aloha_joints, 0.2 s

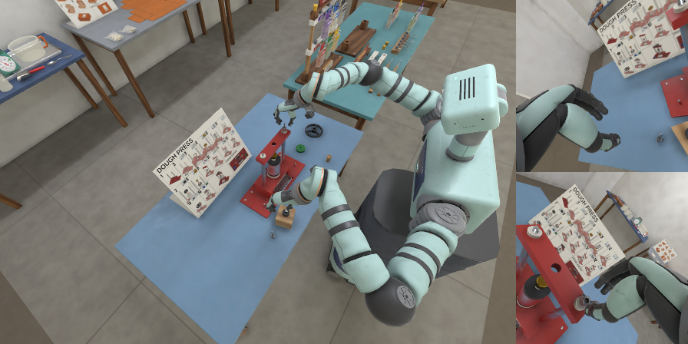R joints 113 36 -66 75 101 -103 92, 626 -5 345, 0 0 -100, 100 5 0, 26, tips 12 19 105, 18 58 105, 3 58 105. L joints 105 92 -75 119 105 -99 105, 520 313 300, 0 0 -100, -93 -38 0, 33, tips 12 -17 104, 17 -62 105, 4 -62 105. Torso joints 176. Base. Camera 425 638 1019, 25 -49 -83, -92 -39 -5
[1.834, 1.600, -1.307, 2.078, 1.832, -1.721, 1.839, 0.41, 0.012, -0.017, 0.104, 0.017, -0.062, 0.105, 0.004, -0.062, 0.105, 1.975, 0.631, -1.153, 1.308, 1.771, -1.804, 1.612, 0.33, 0.012, 0.019, 0.105, 0.018, 0.058, 0.105, 0.003, 0.058, 0.105, 0.176, 0.000, 0.000, 0.000]

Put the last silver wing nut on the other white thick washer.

[1.709, 1.577, -1.335, 2.107, 1.658, -1.599, 1.864, 0.41, 0.012, -0.016, 0.104, 0.017, -0.063, 0.105, 0.004, -0.063, 0.105, 1.980, 0.667, -1.144, 1.330, 1.796, -1.821, 1.607, 0.57, 0.012, 0.010, 0.105, 0.018, 0.068, 0.105, 0.003, 0.068, 0.106, 0.176, 0.000, 0.000, 0.000]
